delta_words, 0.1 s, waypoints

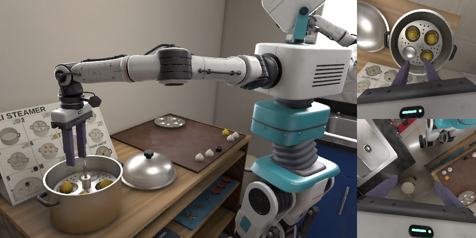R 610 162 1335, 0 100 0, -98 0 -20, 128. L -297 391 704, -1 100 0, -25 0 -97, 46. Base. Camera 558, 2 33 94, 100 -5 0

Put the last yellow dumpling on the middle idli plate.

R left 1 tipaway 0 L right 51 up 16 away 109 tipaway 0 B500500500
